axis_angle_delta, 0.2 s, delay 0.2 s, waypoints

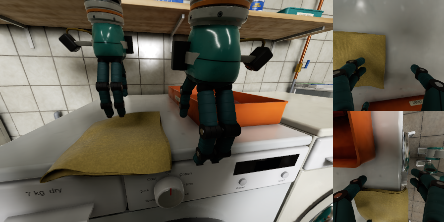R 361 -95 28, 23 0 -97, -97 1 -23, 97, tips 0 -58 146, 12 57 146, -12 56 147. L 477 49 63, 18 0 -98, 98 0 18, 100, tips 0 59 146, 12 -59 146, -12 -58 147. Base. Head -10 18. Camera 190 -16 120, 94 -16 -31, -17 -99 0

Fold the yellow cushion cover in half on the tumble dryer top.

right position: 0.0 0.0 0.0; gripper: 9.8; thumb: 0.0 -0.1 0.0; index: 0.0 0.0 0.0; middle: 0.0 0.0 0.0
left position: 0.7 -0.9 -3.0; rotation: -0.99 0.11 0.05 0.5; thumb: 0.0 0.0 0.0; index: 0.0 0.0 0.0; middle: 0.0 0.0 0.0
base: 0.0 0.0 0.0
